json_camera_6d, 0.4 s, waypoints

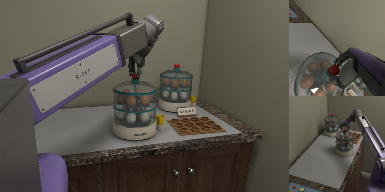R -39 -95 947, -2 96 28, -47 -25 84, 38, tips 15 21 122, 24 74 123, 6 74 123, -9 31 78, -18 32 70. Base. Camera 440, 3 -96 -27
{"arm": {"position": [-0.039, -0.095, 0.947], "rotation": [-0.880, 0.112, -0.462, -0.474, -0.254, 0.843], "gripper": 0.038, "thumb": [0.015, 0.021, 0.122], "index": [0.024, 0.074, 0.123], "middle": [0.006, 0.074, 0.123], "ring": [-0.009, 0.031, 0.078], "little": [-0.018, 0.032, 0.070]}, "base": [0.000, 0.000, 0.000]}

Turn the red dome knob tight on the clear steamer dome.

{"arm": {"position": [-0.040, -0.095, 0.947], "rotation": [-0.905, 0.091, -0.415, -0.424, -0.258, 0.868], "gripper": 0.030, "thumb": [0.016, 0.027, 0.121], "index": [0.024, 0.069, 0.123], "middle": [0.006, 0.069, 0.122], "ring": [-0.009, 0.031, 0.077], "little": [-0.018, 0.032, 0.070]}, "base": [0.000, 0.000, 0.000]}
